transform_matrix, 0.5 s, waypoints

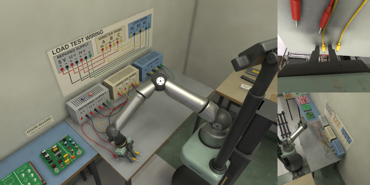R 321 393 816, -48 -15 -87, 30 -95 0, 26. Base. Camera -112 799 1868, 51 -54 -67, -73 -68 -1
matrix: 0.825 0.302 -0.477 0.321 0.263 -0.953 -0.148 0.393 -0.500 -0.003 -0.866 0.816; gripper: 0.026
base: 0.000 0.000 0.000

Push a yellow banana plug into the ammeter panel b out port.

matrix: 0.829 0.290 -0.478 0.321 0.253 -0.957 -0.143 0.393 -0.499 -0.002 -0.867 0.816; gripper: 0.000
